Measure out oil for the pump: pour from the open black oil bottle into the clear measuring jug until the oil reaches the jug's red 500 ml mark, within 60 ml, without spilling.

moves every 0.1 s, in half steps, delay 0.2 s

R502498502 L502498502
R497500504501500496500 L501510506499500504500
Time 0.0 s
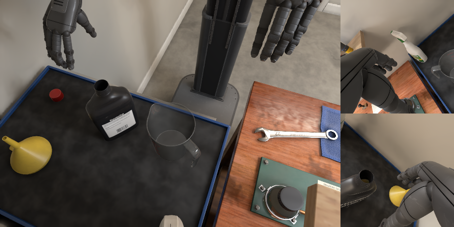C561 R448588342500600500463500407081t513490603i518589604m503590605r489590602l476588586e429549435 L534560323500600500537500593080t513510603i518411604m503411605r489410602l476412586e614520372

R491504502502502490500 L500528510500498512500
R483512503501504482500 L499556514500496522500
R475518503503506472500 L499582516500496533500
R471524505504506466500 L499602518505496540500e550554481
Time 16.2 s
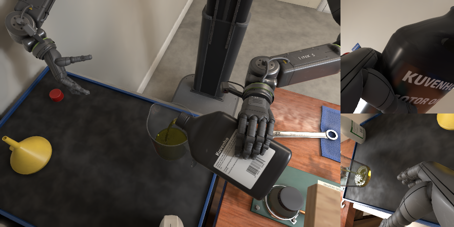C561 R436626354597526501485560422081t513490603i518589604m503590605r489590602l476588586e426584441 L531606291477549416525587543050t513499605i518436605m503436605r489435602l477435591e619601363

hold
L501494504496500497500
L501494504498500498500
L501494504498500498500
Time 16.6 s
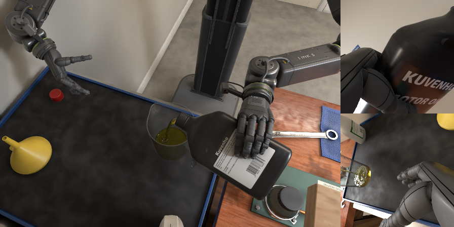C561 R436626354597526501485560422081t513490603i518589604m503590605r489590602l476588586e426584441 L531606291478548415527587542050t513499605i518436605m503436605r489435602l477435591e619601363

hold
hold
hold
hold
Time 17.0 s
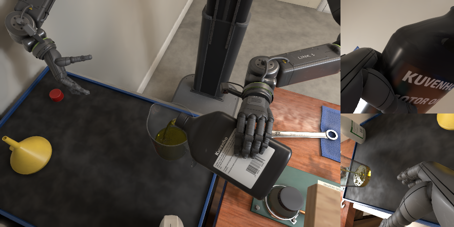C561 R436626354597526501485560422081t513490603i518589604m503590605r489590602l476588586e426584441 L530606291479548415528587541050t513499605i518436605m503436605r489435602l477435591e619601363

hold
hold
hold
L503494505498500500500
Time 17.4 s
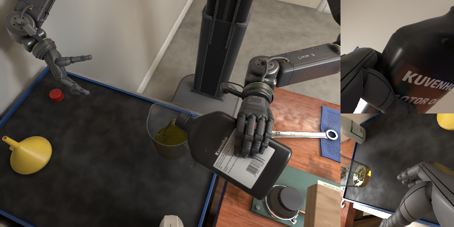C561 R436626354597526501485560422081t513490603i518589604m503590605r489590602l476588586e426584441 L530606291479548415528587541050t513499605i518436605m503436605r489435602l477435591e619601363

hold
hold
L501496504498500500500
hold
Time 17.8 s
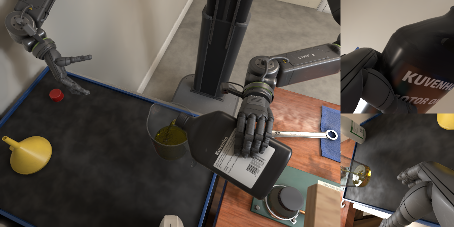C561 R436626354597526501485560422081t513490603i518589604m503590605r489590602l476588586e426584441 L531606291479547414529587541050t513499605i518436605m503436605r489435602l477435591e619601363

L501496504498500498500
hold
hold
L502494502498500500500
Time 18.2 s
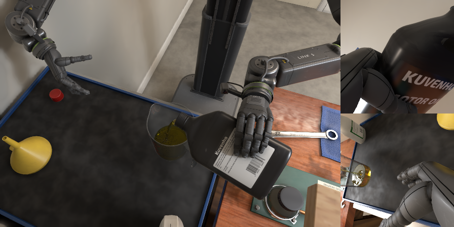C561 R436626354597526501485560422081t513490603i518589604m503590605r489590602l476588586e426584441 L530606291479547414530587540050t513499605i518436605m503436605r489435602l477435591e619601363

hold
L501494504498500500500
hold
hold
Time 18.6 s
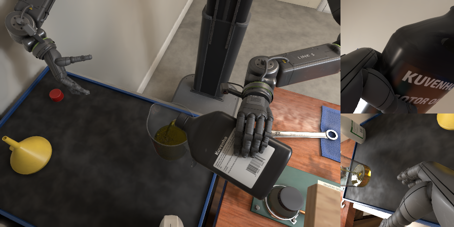C561 R436626354597526501485560422081t513490603i518589604m503590605r489590602l476588586e426584441 L530606291480546414530587540050t513499605i518436605m503436605r489435602l477435591e619600363

hold
hold
hold
hold
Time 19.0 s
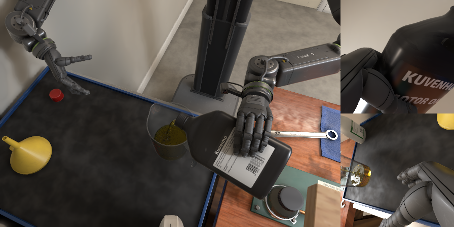C561 R436626354597526501485560422081t513490603i518589604m503590605r489590602l476588586e426584441 L530605291480546414530587539050t513499605i518436605m503436605r489435602l477435591e619600363

hold
L504496503498500500500
hold
hold
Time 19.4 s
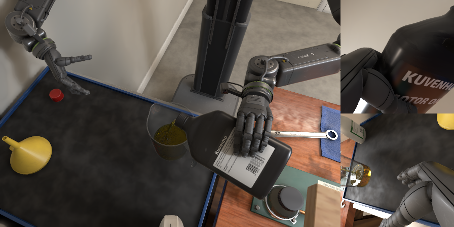C561 R436626354597526501485560422081t513490603i518589604m503590605r489590602l476588586e426584441 L530605291480546414530587539050t513499605i518436605m503436605r489435602l477435591e619600363

L501496504
L501496504500500500500
hold
hold
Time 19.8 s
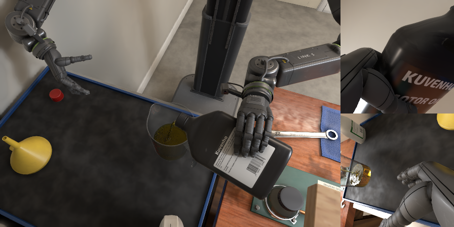C561 R436626354597526501485560422081t513490603i518589604m503590605r489590602l476588586e426584441 L530605291480546413531587539050t513499605i518436605m503436605r489435602l477435591e619600363

L502496502498500500500
hold
hold
L503496505
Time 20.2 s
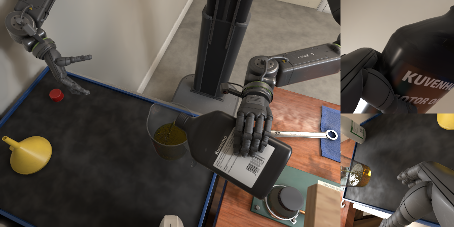C561 R436626354597526501485560422081t513490603i518589604m503590605r489590602l476588586e426584441 L530605291480546413531587539050t513499605i518436605m503436605r489435602l477435591e619600363

L503494505500500500500
hold
hold
hold
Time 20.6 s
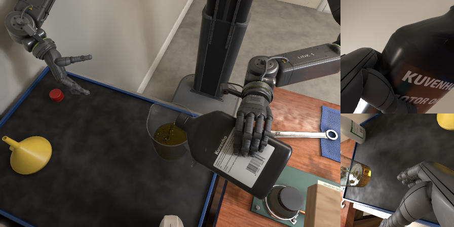C561 R436626354597526501485560422081t513490603i518589604m503590605r489590602l476588586e426584441 L530605291481546413532587539050t513499605i518436605m503436605r489435602l477435591e619600363

hold
hold
hold
L501496504498500500500
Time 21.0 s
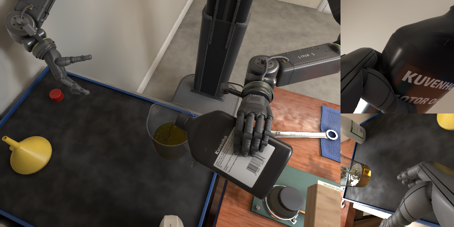C561 R436626354597526501485560422081t513490603i518589604m503590605r489590602l476588586e426584441 L530605291481546413532587539050t513499605i518436605m503436605r489435602l477435591e619600363

hold
hold
L501496504498500500500
hold
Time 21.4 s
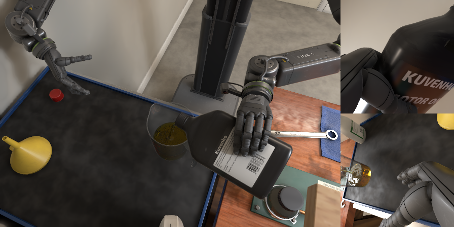C561 R436626354597526501485560422081t513490603i518589604m503590605r489590602l476588586e426584441 L530605291481545413532587538050t513499605i518436605m503436605r489435602l477435591e619600363

L501496504498500498500
hold
hold
hold
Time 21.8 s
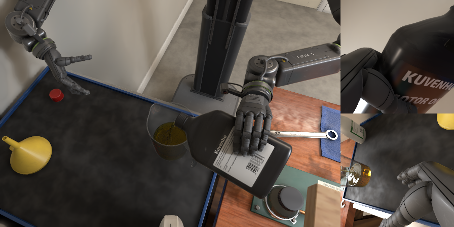C561 R436626354597526501485560422081t513490603i518589604m503590605r489590602l476588586e426584441 L530605291481545413533587538050t513499605i518436605m503436605r489435602l477435591e619600363

L502496502498500500500
hold
hold
L501496504498500500500
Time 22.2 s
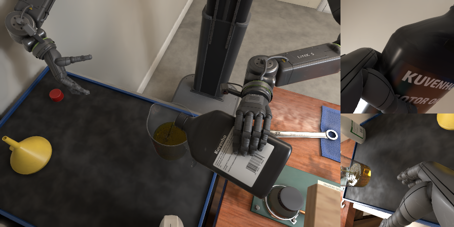C561 R436626355597526501485560422081t513490603i518589604m503590605r489590602l476588586e426584441 L530605291482545412534587537050t513499605i518436605m503436605r489435602l477435591e619600363

hold
L503496505
hold
L504496503500500500500
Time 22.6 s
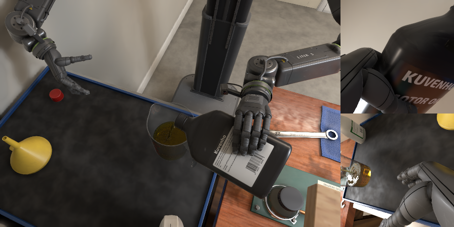C561 R436626355597526501485560422081t513490603i518589604m503590605r489590602l476588586e426584441 L530605291482544412534587537050t513499605i518436605m503436605r489435602l477435591e619600363

hold
hold
hold
hold
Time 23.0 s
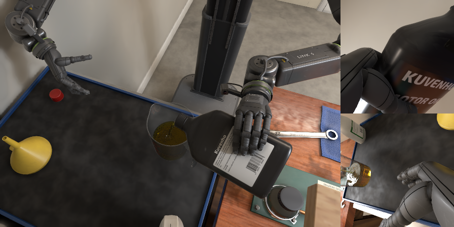C561 R436626355597526501485560422081t513490603i518589604m503590605r489590602l476588586e426584441 L530605291482544412534586537050t513499605i518436605m503436605r489435602l477435591e619600363

L501496504498500500500
L501494504498500498500
hold
L501496504498500500500
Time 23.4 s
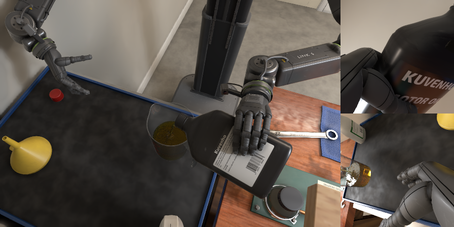C561 R436626355597526501485560422081t513490603i518589604m503590605r489590602l476588586e426584441 L530605291482544412535586536050t513499605i518436605m503436605r489435602l477435591e619600363

L502496502
hold
hold
hold
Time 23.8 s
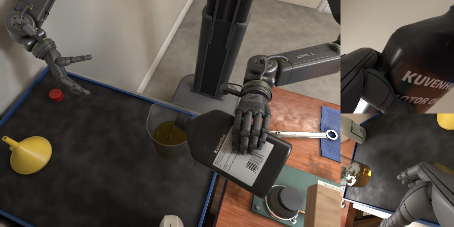C561 R436626355597526501485560422081t513490603i518589604m503590605r489590602l476588586e426584441 L530605291483544412535586536050t513499605i518436605m503436605r489435602l477435591e619600363

hold
hold
hold
hold
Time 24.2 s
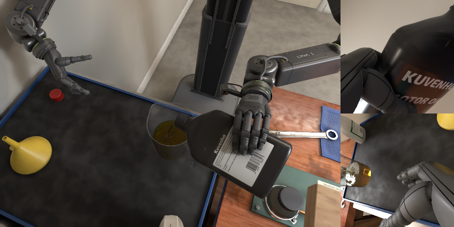C561 R436626355597526501485560422081t513490603i518589604m503590605r489590602l476588586e426584441 L530604291483544412535586536050t513499605i518436605m503436605r489435602l477435591e619600363

hold
hold
L504500503505500507500e498496498
L506502501510500514500
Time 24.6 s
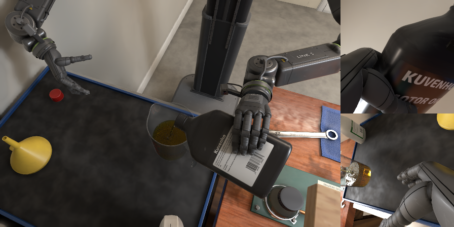C561 R436626355597526501485560422081t513490603i518589604m503590605r489590602l476588586e426584441 L530604291483544412535586536050t513499605i518436605m503436605r489435602l477435591e619600363

L508506500516500523500
L510510500521500530500
L508514500524500535500
L506514501526500535500
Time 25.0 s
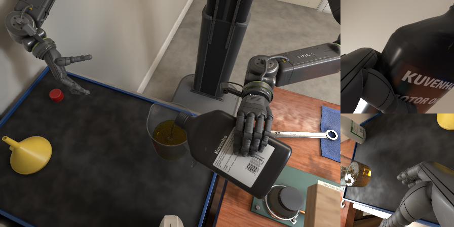C561 R436626355597526501485560422081t513490603i518589604m503590605r489590602l476588586e426584441 L530606291478548415526587542050t513499605i518436605m503436605r489435602l477435591e619601363

L502512502524500533500
L499510504521500528500e495508503
L499506504513500519500e496504501
hold
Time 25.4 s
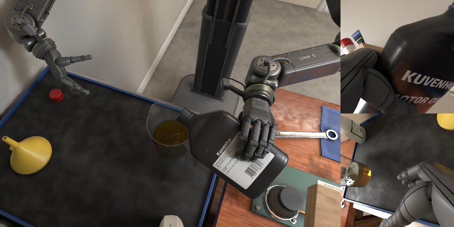C561 R436626355597526501485560422081t513490603i518589604m503590605r489590602l476588586e426584441 L530609291468555423510583555050t514499605i518436605m503436605r489436602l477436591e619603364

hold
hold
hold
hold
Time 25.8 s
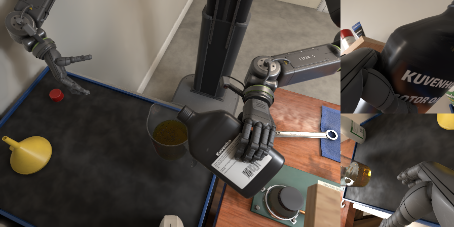C561 R436626355597526501485560422081t513490603i518589604m503590605r489590602l476588586e426584441 L530609291466555424507582557050t514499605i518436605m503436605r489436602l477436591e619603364

hold
hold
hold
hold
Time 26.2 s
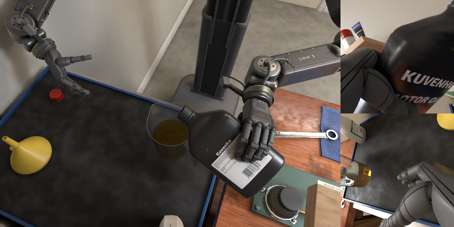C561 R436626355597526501485560422081t513490603i518589604m503590605r489590602l476588586e426584441 L530609291466555424507582557050t514499605i518436605m503436605r489436602l477436591e619603364

L501498504505500507500
L499500506510500514500
L494502509516500523500
L492500511521500530500
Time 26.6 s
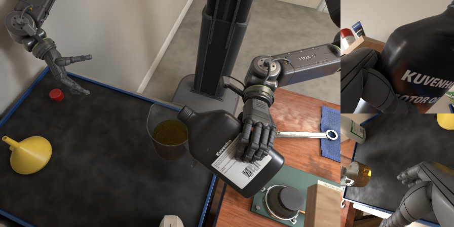C561 R436626355597526501485560422081t513490603i518589604m503590605r489590602l476588586e426584441 L530610291464556425504581559050t514499605i518436605m503436605r489436602l477436591e619603364

L489480514526500535500
L487452516527500538500e492488490
L480418519526500535500e485476481
L469396523524500535500e472470474
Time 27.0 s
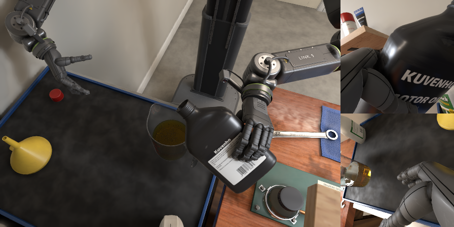C561 R436626354597526501485560422081t513490603i518589604m503590605r489590602l476588586e426584441 L528608293453558433490571569050t514499605i518435605m503436605r489436602l476436591e618604365

L447398533522498533500e446478473
L422412544520496532500e419490476
L405432551520496532500e398500481
L393444557520496532500e385504486
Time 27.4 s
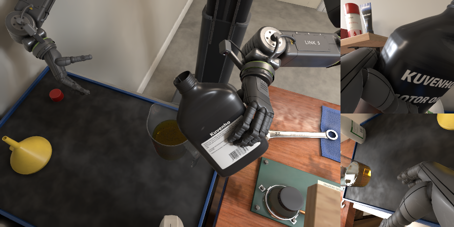C561 R436626355597526501485560422081t513490603i518589604m503590605r489590602l476588586e426584441 L520592298443557441477558578050t514498605i517435605m503435605r489436602l476436591e611601361

L391452559520494532500e377502493
L389454558520494532500e373500502
L389468558520494534500e373502513
L389486560520494534500e375512527
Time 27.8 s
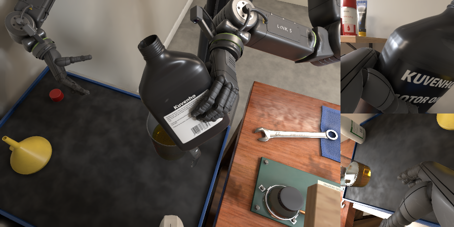C561 R436626354597526501485560422081t513490603i518589604m503590605r489590602l476588586e426584441 L501584307434552445465543583050t514498605i517435605m503435605r489436602l476436591e592601359

R504498503 L389512560520494532500
L391532559518494532500
L393546557518494532500e399520550
L395552558518494532500e413500540
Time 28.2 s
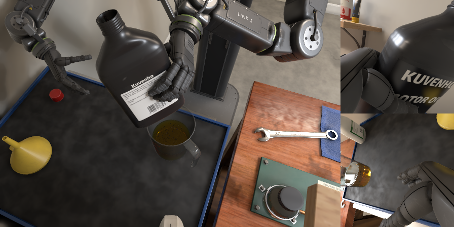C561 R436626355597526501485560422081t513490603i518589604m503590605r489590602l476588586e426584441 L482584316427545449455525586050t514498605i517435605m503435605r489436602l476436591e572604365

L397556558519496530500e421480530
L404564555519496528500e431466521
L429584543514498523500e453470511
L458604529509498516500e475478503
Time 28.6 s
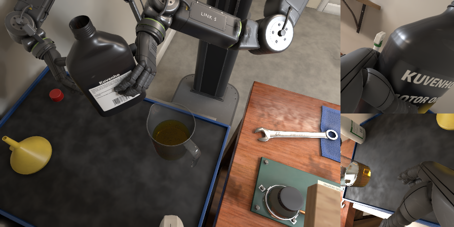C561 R436626355597526501485560422081t513490603i518589604m503590605r489590602l476588586e426584441 L463594325421537451450508586050t514498605i517435605m503435605r489435602l476436591e558603371

L487620514e493500503
L503628507e500520510
L511632504502500500500e500536520
L511630506e496542530
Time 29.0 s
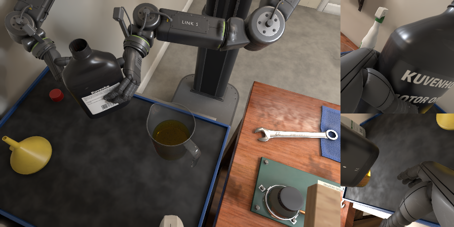C561 R436626355597526501485560422081t513490603i518589604m503590605r489590602l476588586e426584441 L457612329419533451448501586050t514498605i517435605m503435605r489435602l476436591e555602372

L509612506e494538531
L509588506e493528527
L507556505
L507534503
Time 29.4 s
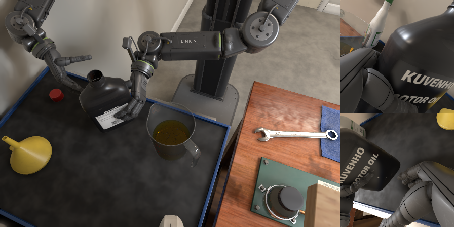C561 R436626355597526501485560422081t513490603i518589604m503590605r489590602l476588586e426584441 L458632329419534451448501586050t514498605i517435605m503435605r489435602l476435591e555608376

L506518503
L504510501
hold
hold
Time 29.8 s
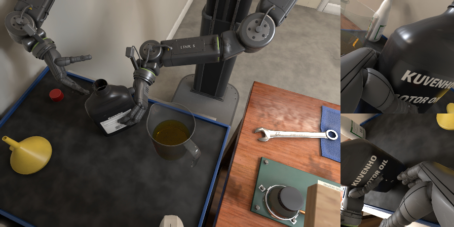C561 R436626355597526501485560422081t513490603i518589604m503590605r489590602l476588586e426584441 L459637329419534451448500586050t514498605i517435605m503435605r489435602l476435591e555610378

hold
hold
Lt502463494i500518496m501509498l500503500
L506498501
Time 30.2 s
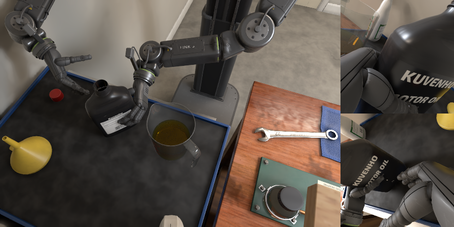C561 R436626355597526501485560422081t513490603i518589604m503590605r489590602l476588586e426584441 L458637329419534451448500586050t514498605i517435605m503435605r489435602l476435591e555610378

hold
hold
hold
L504498501t500472497i500514497m500507498l501502500
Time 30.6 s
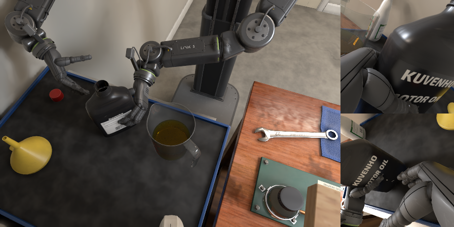C561 R436626355597526501485560422081t513490603i518589604m503590605r489590602l476588586e426584441 L459638329419534451448500586050t515498605i518435605m503435605r489435602l476436591e555610378

Lt500490500i500505499m500502499r500501500l500501500
R504498503 Lt500501500i500499500m500499500r500499500l500499500
Lt500501500i500499500m500499500r500498500l500498500
Lt500501500i500498500m500498500r500498500l500498500
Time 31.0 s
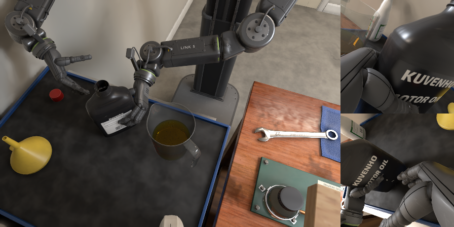C561 R436626355597526501485560422081t513490603i518589604m503590605r489590602l476588586e426584441 L459638329419534451448500586053t515500605i518434605m503435605r489435602l476436591e555610378

Lt500501500i500498500m500497500r500497500l500497500
Lt500504500i500493500m500493500r500493500l500493500
Lt499509498i500483500m500483500r500483500l500488499
Lt499509498i500480499m500481500r500479500l500483495
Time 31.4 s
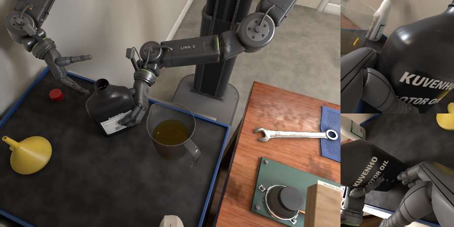C561 R436626355597526501485560422081t513490603i518589604m503590605r489590602l476588586e426584441 L459638329419534451448500586060t514503604i518431605m503431605r489431602l477431592e555610378

Lt499505499m500485500
Ll500493496
Ll500495497
Ll499495497
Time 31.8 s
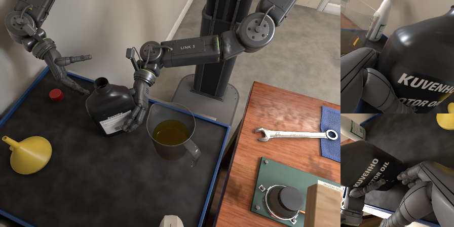C561 R436626355597526501485560422081t513490603i518589604m503590605r489590602l476588586e426584441 L459638329419534451448500586080t513512603i518411604m503411605r489410602l477417588e555610378

Lt500499500
L507498503
L522496514
L541494528
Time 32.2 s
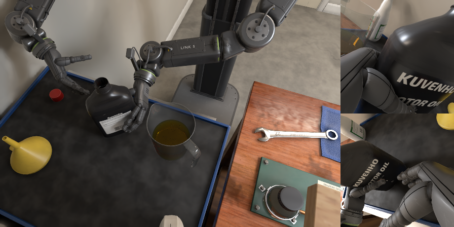C561 R436626355597526501485560422081t513490603i518589604m503590605r489590602l476588586e426584441 L459638329419534451448500586080t513510603i518411604m503411605r489410602l477415587e555610378

L568490552e569544489
L586482571e588566507
L591470589e591590538
L586458594e576604580
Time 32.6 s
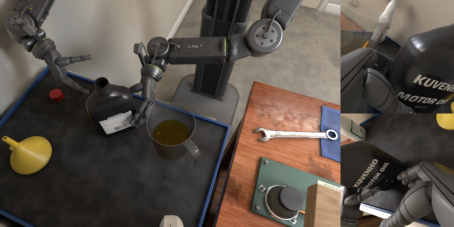C561 R436626355597526501485560422081t513490603i518589604m503590605r489590602l476588586e426584441 L467637336420534452449500586080t513510603i518411604m503411605r489410602l477414587e565616376

L571456585e555598598
L555462565e535576594
L535476539e518546565
hold
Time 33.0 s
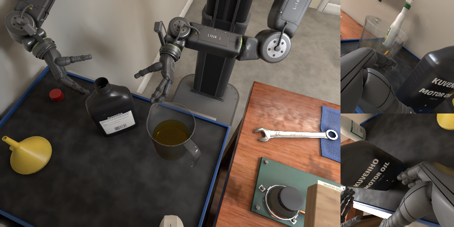C561 R436626355597526501485560422081t513490603i518589604m503590605r489590602l476588586e426584441 L479630350419535452449500586080t513510603i518411604m503411605r489410602l477414587e576631389

hold
hold
L504498501
hold
